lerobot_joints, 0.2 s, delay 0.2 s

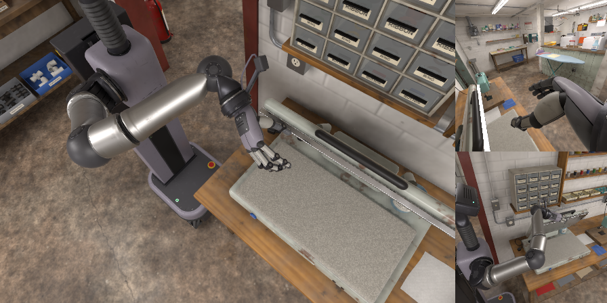R joints 118 23 91 90 55 86 -39, 611 15 546, 69 44 -58, 54 -84 1, 63, tips 13 2 105, 17 79 107, 3 77 105, -10 77 102. Torso joints 827. Camera 738 -230 1049, -37 29 -88, 74 67 -9
{"j1.pos": 118.0, "j2.pos": 22.7, "j3.pos": 90.8, "j4.pos": 89.5, "j5.pos": 54.6, "j6.pos": 86.3, "j7.pos": -38.7, "grip.pos": 78, "thumb_x.pos": 12.8, "thumb_y.pos": 2.5, "thumb_z.pos": 104.6, "index_x.pos": 17.3, "index_y.pos": 78.8, "index_z.pos": 106.6, "middle_x.pos": 3.5, "middle_y.pos": 76.6, "middle_z.pos": 105.0, "ring_x.pos": -10.3, "ring_y.pos": 77.1, "ring_z.pos": 102.1, "t1.pos": 827.3}

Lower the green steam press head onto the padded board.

{"j1.pos": 114.5, "j2.pos": 2.3, "j3.pos": 90.7, "j4.pos": 62.2, "j5.pos": 58.7, "j6.pos": 82.3, "j7.pos": -44.1, "grip.pos": 70, "thumb_x.pos": 12.8, "thumb_y.pos": 9.4, "thumb_z.pos": 104.1, "index_x.pos": 17.4, "index_y.pos": 80.5, "index_z.pos": 105.9, "middle_x.pos": 3.5, "middle_y.pos": 72.6, "middle_z.pos": 104.8, "ring_x.pos": -10.3, "ring_y.pos": 74.7, "ring_z.pos": 102.1, "t1.pos": 826.3}
